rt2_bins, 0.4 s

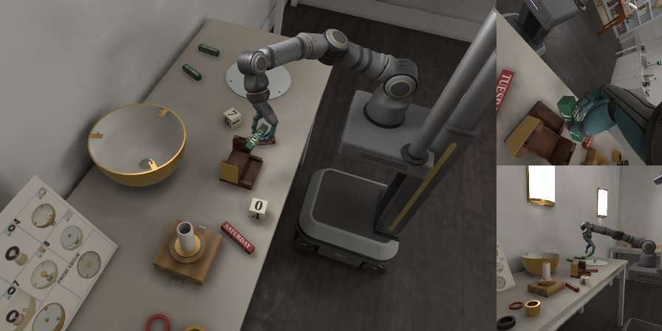R 423 364 939, 27 23 -94, -95 21 -23, 17, tips 13 24 104, 18 54 105, 4 54 105. Base. Camera 236 1097 1759, 17 -59 -79, -94 -34 5

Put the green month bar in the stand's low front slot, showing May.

0 126 143 108 158 119 165 247 128 128 128 128 128 128 128 128 128 128 128 128
